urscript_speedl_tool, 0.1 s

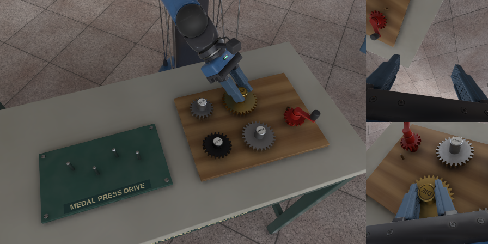R 150 580 452, 60 66 -45, -60 0 -80, 29. L 431 421 472, 4 99 -14, 83 5 56, 94. Camera 637, -1 85 53, 100 1 0

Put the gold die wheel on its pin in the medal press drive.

speedl(in_tool([0.097, 0.047, -0.134, -0.10, 0.04, 0.09]), a=5) # right
rq_move(255) # right
speedl(in_tool([0.000, 0.000, 0.000, 0.00, 0.00, 0.00]), a=5) # left
rq_move(0) # left
